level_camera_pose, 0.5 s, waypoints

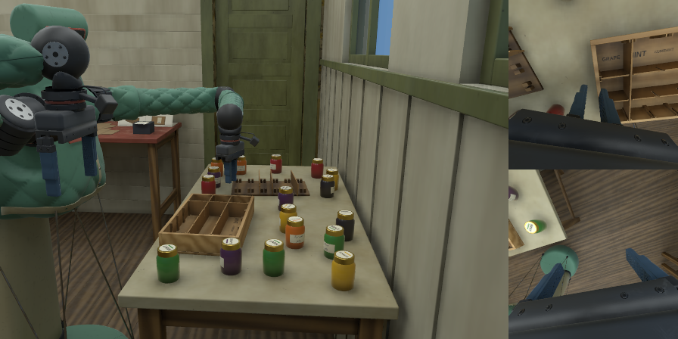R -312 212 728, 0 100 0, -14 0 -99, 110. L -77 412 1419, 1 100 0, -47 0 -88, 22. Base. Camera 526, 0 26 97, 100 0 0
R422553432500600500486500401110 L481603605501600500453500412022 B500500500

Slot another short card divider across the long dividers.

L496603637500600500411500454022
